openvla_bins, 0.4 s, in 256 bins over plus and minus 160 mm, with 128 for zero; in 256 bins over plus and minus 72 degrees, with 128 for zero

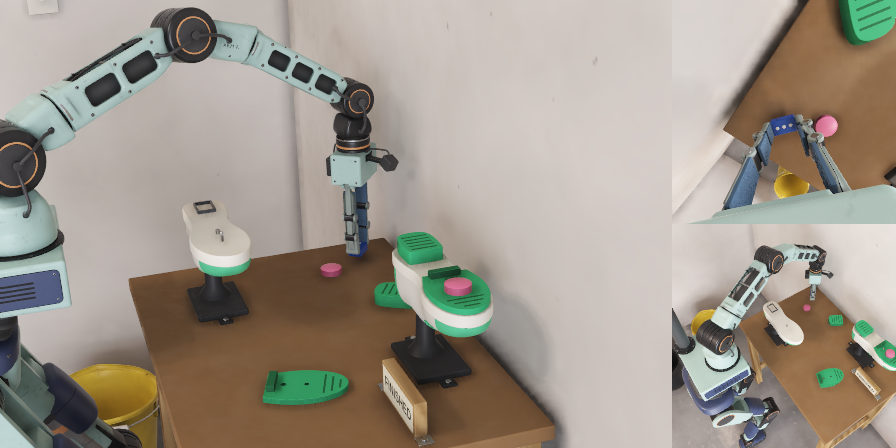R 41 28 2164, 5 93 36, -36 36 -86, 39. Camera 876, -5 -93 -37

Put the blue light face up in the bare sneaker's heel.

80 97 91 127 107 120 61
